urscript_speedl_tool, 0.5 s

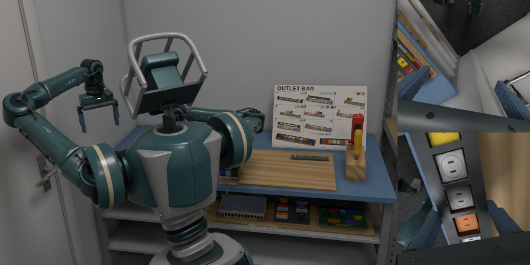R -113 762 1593, 0 100 0, 24 0 97, 75. L -383 521 1401, 0 100 0, -87 0 -49, 110. Base. Camera 836, -2 38 93, 100 6 0

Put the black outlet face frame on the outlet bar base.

speedl(in_tool([0.000, 0.000, 0.023, 0.00, 0.00, 0.00]), a=5) # right
rq_move(103) # right
speedl(in_tool([0.000, 0.000, 0.000, 0.00, 0.00, 0.00]), a=5) # left
rq_move(0) # left
set_base([0.000, 0.000, 0.000])
